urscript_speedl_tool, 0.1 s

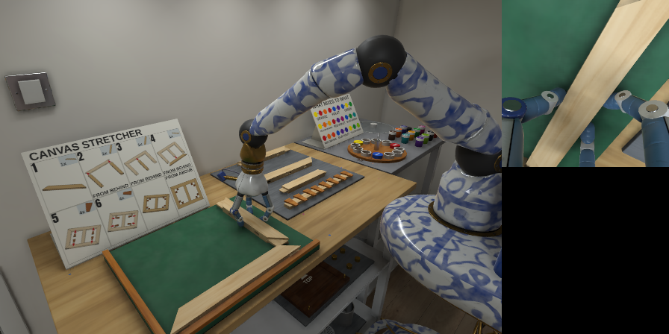R -12 495 727, -5 100 -3, 77 6 64, 44, tips 0 -34 146, 22 17 145, -23 17 145. Base. Camera 1325, -1 42 91, 100 2 0

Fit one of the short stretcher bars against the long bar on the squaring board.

speedl(in_tool([-0.035, 0.003, -0.001, 0.00, 0.00, 0.00]), a=5)
rq_move(202)
set_thumb([0.000, 0.000, 0.000])
set_index([-0.017, 0.009, -0.001])
set_middle([-0.002, 0.004, 0.010])
set_base([0.000, 0.000, 0.00])
